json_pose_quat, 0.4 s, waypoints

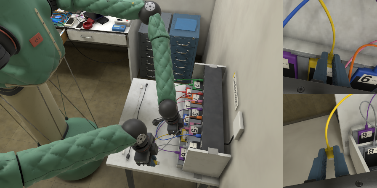R 774 -400 236, 31 1 -95, -3 100 0, 15. L 858 -146 53, 31 1 -95, -3 100 0, 11. Base. Camera 842 -772 1080, -17 63 -76, 97 23 -3
{"right": {"position": [0.774, -0.400, 0.236], "rotation": [0.156, -0.012, 0.988, 0.004], "gripper": 0.015}, "left": {"position": [0.858, -0.146, 0.053], "rotation": [0.157, -0.017, 0.987, 0.004], "gripper": 0.011}, "base": [0.000, 0.000, 0.000]}

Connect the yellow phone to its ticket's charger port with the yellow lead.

{"right": {"position": [0.773, -0.400, 0.236], "rotation": [0.157, -0.012, 0.988, 0.004], "gripper": 0.000}, "left": {"position": [0.857, -0.146, 0.053], "rotation": [0.158, -0.016, 0.987, 0.003], "gripper": 0.000}}
